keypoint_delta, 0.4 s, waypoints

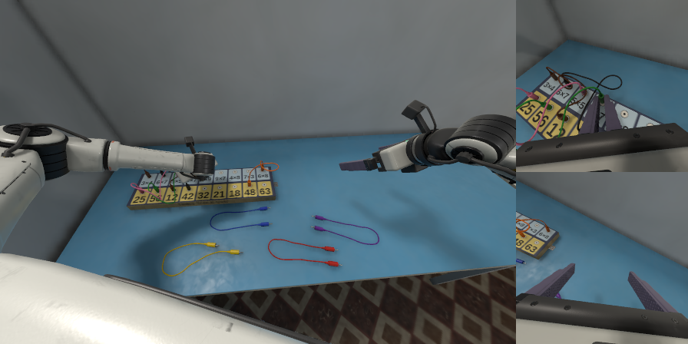R 322 361 381, -8 76 65, 93 -18 32, 128. L -273 524 478, -47 70 55, 76 -1 65, 12. Base. Head 14 48. Camera 589, 0 74 67, 100 0 0

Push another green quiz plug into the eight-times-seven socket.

R500500500 L500506499492503489510503505 B500500500
